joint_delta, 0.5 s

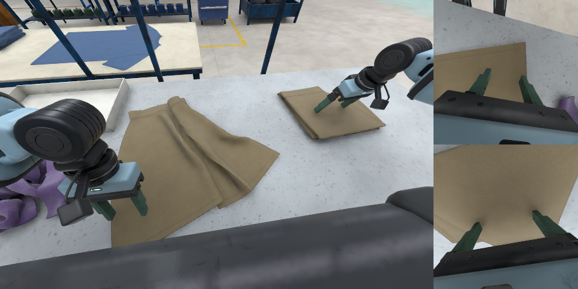R joints 128 71 -101 85 90 -71 9, 573 -502 44, 27 3 -96, -10 99 0, 109. L joints 125 49 -92 134 111 -90 85, 297 180 61, -35 1 -94, 1 100 0, 61. Torso joints 341. Base. Head -8 55. Camera 207 -9 410, 57 -8 -82, -14 -99 0

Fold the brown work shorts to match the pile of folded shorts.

R493580506550484492499501 L500498500499501500501500 B500500500
